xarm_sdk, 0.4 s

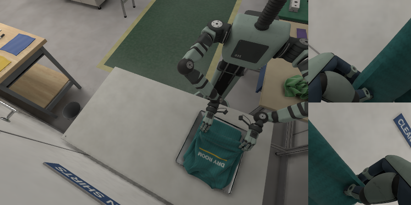R 558 -47 970, 59 -2 -81, 80 -2 59, 1, tips 19 31 105, 18 46 107, 2 42 106, -11 39 102. L 568 167 971, 59 -7 -81, -80 9 -59, 3, tips 10 -26 104, 18 -42 105, 2 -42 107, -11 -41 103. Base. Camera 896 -154 1859, -38 -26 -89, -44 89 -8
right.set_servo_cartesian([557.8, -46.9, 969.7, 143.6, 0.0, 88.3])
right.set_gripper_position(6)
right.move_thumb(18.7, 31.0, 105.3)
right.move_index(17.8, 46.3, 106.7)
right.move_middle(2.1, 42.1, 106.2)
right.move_ring(-10.7, 38.7, 102.2)
left.set_servo_cartesian([568.4, 167.3, 970.6, -143.8, -0.4, -96.4])
left.set_gripper_position(35)
left.move_thumb(10.1, -25.9, 104.3)
left.move_index(18.2, -41.6, 105.3)
left.move_middle(2.4, -42.0, 106.6)
left.move_ring(-11.2, -40.8, 102.7)
base.move(0.0, 0.0, 0.0)

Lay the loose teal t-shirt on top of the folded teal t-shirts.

right.set_servo_cartesian([514.1, -44.5, 936.2, 142.8, 0.3, 88.4])
right.set_gripper_position(0)
right.move_thumb(18.1, 70.2, 80.7)
right.move_index(14.7, 17.5, 91.7)
right.move_middle(5.0, 28.8, 98.3)
right.move_ring(-10.5, 38.4, 102.2)
left.set_servo_cartesian([525.4, 170.0, 938.1, -143.2, -0.3, -96.4])
left.set_gripper_position(0)
left.move_thumb(18.2, -65.1, 82.8)
left.move_index(14.7, -17.4, 91.2)
left.move_middle(4.8, -29.0, 98.7)
left.move_ring(-10.6, -38.9, 101.8)
base.move(0.0, -0.1, 0.0)
